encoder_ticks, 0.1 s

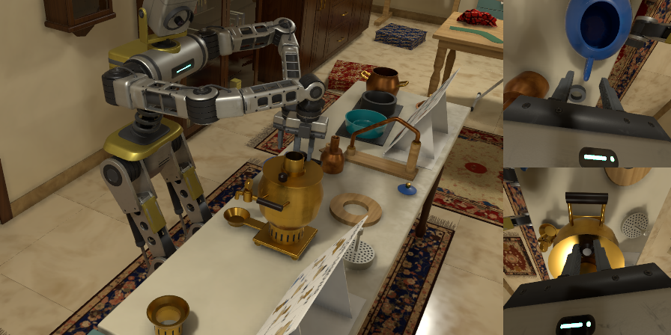R joints 95 7 -85 52 -89 98 -59, 559 -47 269, 0 0 -100, 97 25 0, 24. L joints 100 58 -124 115 -96 65 -31, 378 258 94, -1 1 -100, -100 -2 1, 48. Torso joints 407. Base. Camera 1059 -1326 1056, -39 76 -52, 87 49 5
3133,2126,1077,2645,1035,3158,1379,24,3182,2703,638,3357,952,2787,1690,48,407,0,0,2048

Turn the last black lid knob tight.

3133,2131,1076,2655,1036,3153,1703,0,3182,2703,638,3358,952,2787,1691,48,407,0,0,2048
